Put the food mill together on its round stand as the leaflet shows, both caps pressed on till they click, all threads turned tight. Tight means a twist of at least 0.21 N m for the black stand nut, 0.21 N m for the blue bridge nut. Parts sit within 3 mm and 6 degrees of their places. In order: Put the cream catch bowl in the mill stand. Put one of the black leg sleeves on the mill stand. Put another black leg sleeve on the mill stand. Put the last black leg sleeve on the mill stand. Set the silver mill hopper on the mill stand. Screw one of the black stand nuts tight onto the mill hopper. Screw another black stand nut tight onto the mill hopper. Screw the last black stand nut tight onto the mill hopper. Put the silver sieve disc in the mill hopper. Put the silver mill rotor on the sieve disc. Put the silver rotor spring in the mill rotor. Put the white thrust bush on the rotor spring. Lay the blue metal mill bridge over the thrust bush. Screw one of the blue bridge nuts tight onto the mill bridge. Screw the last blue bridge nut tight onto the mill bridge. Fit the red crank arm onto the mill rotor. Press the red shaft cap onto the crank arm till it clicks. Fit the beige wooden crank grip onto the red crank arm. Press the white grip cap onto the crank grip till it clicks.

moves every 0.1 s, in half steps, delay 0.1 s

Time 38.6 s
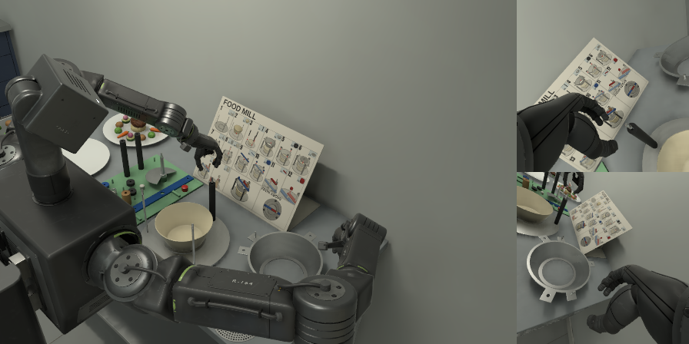C537 R560711448500600501502499600040t512513604i520565605m505565605r491534556l482533550e532647359 L473709542502600500412501452033t513483605i520438605m505438605r491466555l482467550e379644527

L427432635
L418456644
R498498500 L412476647e468520500
L404494646502500502500e480526502
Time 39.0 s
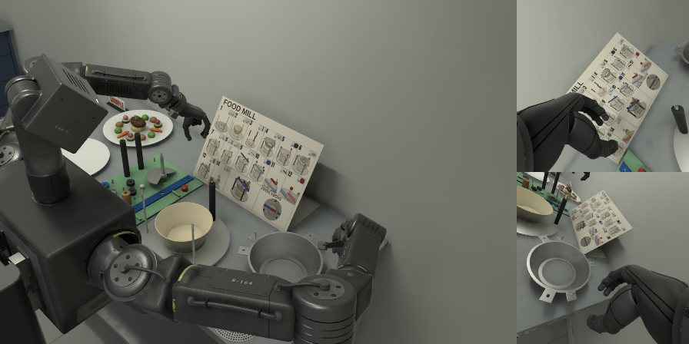C537 R560711448500600501502499600040t512513604i520565605m505565605r491534556l482533550e532647359 L461700564502600499412501452033t513483605i520438605m505438605r491466555l482467550e370645527

L399506642e488532503
L392520635e494538505
L387532625
L378546612
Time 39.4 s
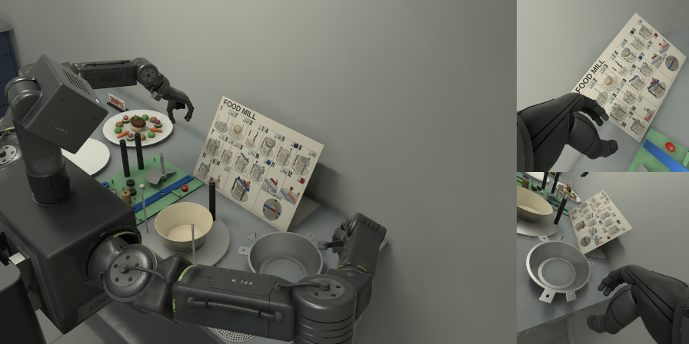C537 R560711448500600501502499600040t512513604i520565605m505565605r491534556l482533550e532648359 L445702587501600499412501452033t513483605i520438605m505438605r491466555l482467550e368650527

L372556595502500502500
L368562565
L373564532
L385558499
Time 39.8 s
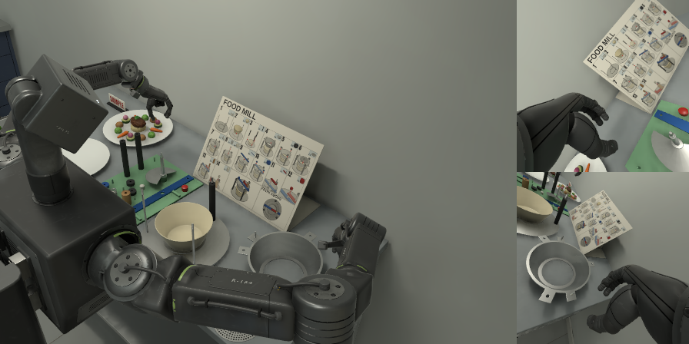C537 R560711448500600501502499600040t512513604i520565605m505565605r491534556l482533550e532648359 L425712599501600499412501452033t513483605i520438605m505438605r491466555l482467550e365658527

L403548477e425512480
L430536468
L454528467
L475522477
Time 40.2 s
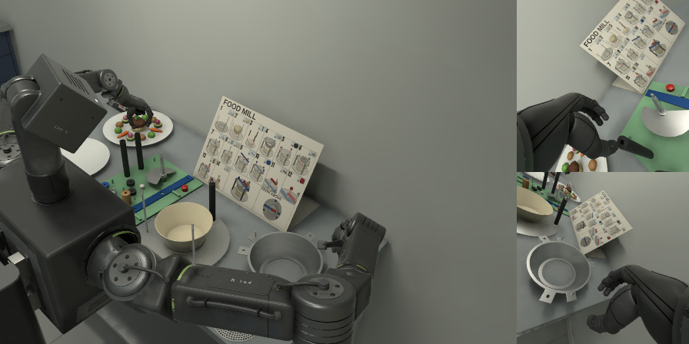C537 R560711448500600501502499600040t512513604i520565605m505565605r491534556l482533550e532647359 L412719596501600500412501452033t513483605i520438605m505438605r491466555l482467550e353660524

L488518487
L495514494
hold
hold
